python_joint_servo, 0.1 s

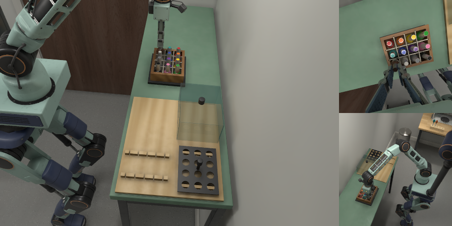R joints -10 40 45 89 -31 64 62, 444 346 110, 0 0 -100, -1 -100 0, 16. Torso joints 334. Camera 482 -634 779, 2 65 -76, 100 5 7
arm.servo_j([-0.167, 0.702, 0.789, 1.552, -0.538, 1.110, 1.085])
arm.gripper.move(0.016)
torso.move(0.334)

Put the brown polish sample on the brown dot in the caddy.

arm.servo_j([-0.161, 0.729, 0.794, 1.573, -0.570, 1.077, 1.107])
arm.gripper.move(0.000)
